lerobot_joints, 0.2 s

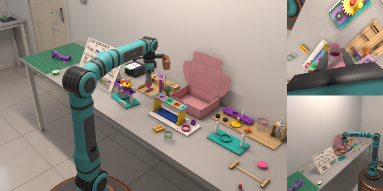R joints -12 -4 100 0 84 48, 600 117 1004, 0 0 -100, 58 81 0, 41. Base. Camera -519 -999 1838, 60 62 -51, 72 -69 0
{"j1.pos": -12.2, "j2.pos": -4.5, "j3.pos": 99.8, "j4.pos": 0.1, "j5.pos": 84.2, "j6.pos": 47.8, "grip.pos": 38, "forward.pos": 0.0, "left.pos": 0.0, "turn_left.pos": 0.0}

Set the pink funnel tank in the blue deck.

{"j1.pos": -5.5, "j2.pos": -6.0, "j3.pos": 98.5, "j4.pos": -0.2, "j5.pos": 87.6, "j6.pos": 33.1, "grip.pos": 33, "forward.pos": 0.0, "left.pos": 0.0, "turn_left.pos": 0.0}
